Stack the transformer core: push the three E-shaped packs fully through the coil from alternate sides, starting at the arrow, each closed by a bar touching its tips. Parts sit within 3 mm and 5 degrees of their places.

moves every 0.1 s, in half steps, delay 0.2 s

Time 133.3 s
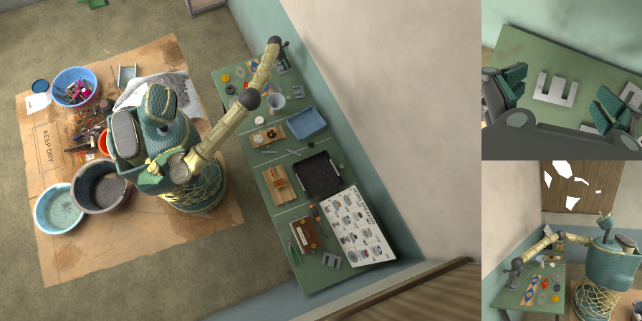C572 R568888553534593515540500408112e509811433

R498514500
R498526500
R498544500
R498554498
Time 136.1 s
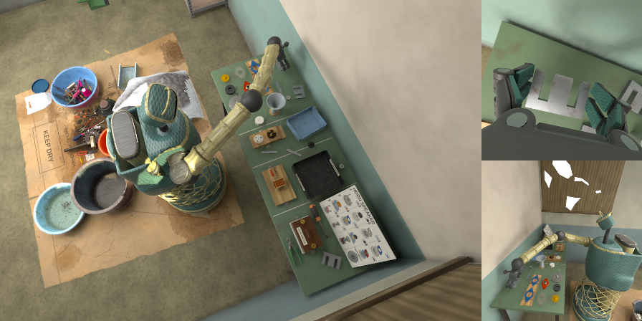C572 R567888553535593515540500408097e511813432

R495420447500512502500
R495428427500518500500e496416439
R494446406500522500500e495410427
R490462390500526502500
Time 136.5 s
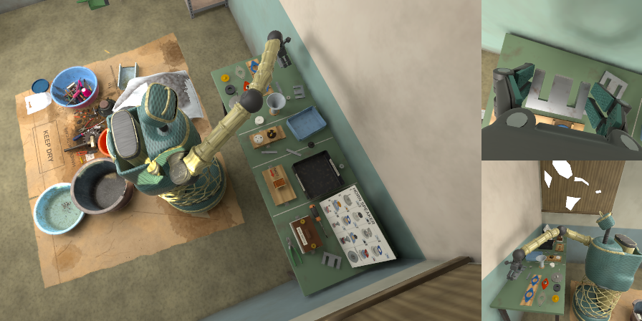C572 R566870544535593512533500405097e511800425

R490480376498530502500
R491494370498530502500
R489500367498532502500
R487500367498532502500e484434417
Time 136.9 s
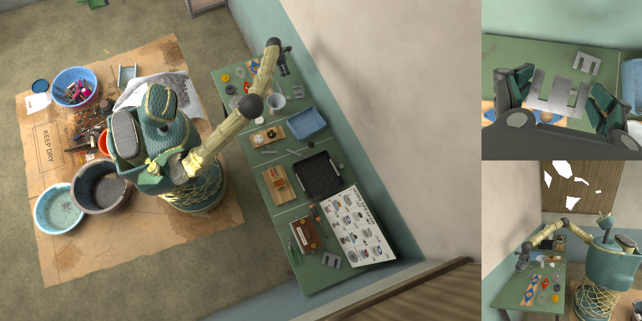C572 R564863519538592506513501401097e510781407

R487500367498532502500e480436419
R487500367498532502500e480444419
R487502367498532502500
R487502367498532502500
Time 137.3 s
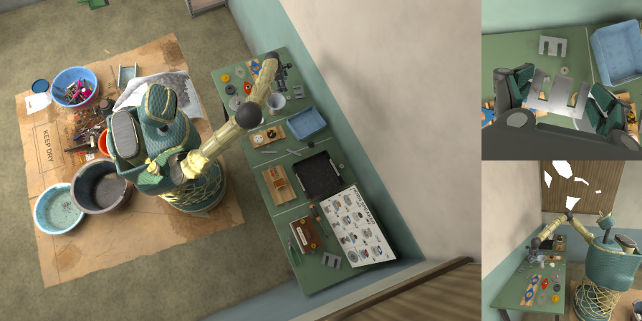C572 R561863487538593496487501401097e506764384

R487500367498532502500
R485500367500532502500
R485502367500534500500
R485502367498534500500
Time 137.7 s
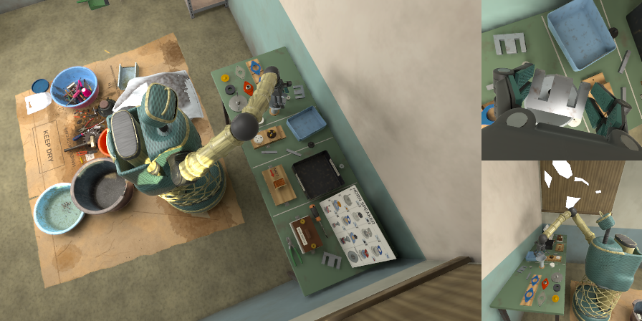C572 R559863462536593488467500406097e502757370

R485502369498532502500
R485500369498532502500
R485500367498532502500
R483502369498532502500
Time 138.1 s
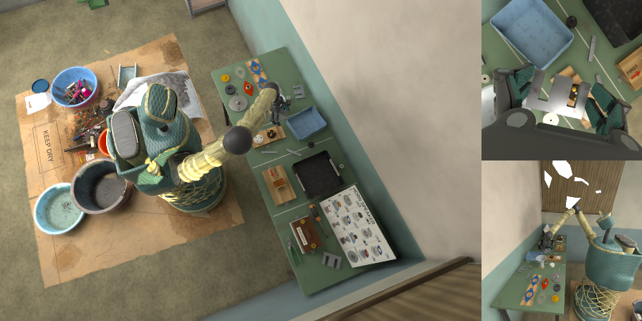C572 R555863433532593480445501416097e496750352

R483502369498532502500
R485502369498532500500
R484502371498532500500
R482504373498532502500
